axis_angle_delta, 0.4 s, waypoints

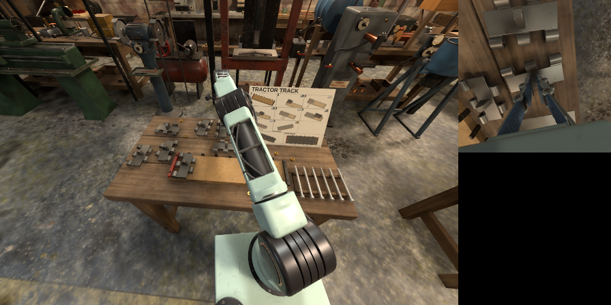R 708 110 41, -1 0 -100, 99 -13 -1, 13. Base. Camera -4 129 640, 64 -5 -77, -8 -100 0

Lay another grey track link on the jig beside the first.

position: -0.6 0.3 3.6; rotation: 0.13 -0.99 -0.11 0.1; gripper: 0.0
base: 0.0 0.0 0.0
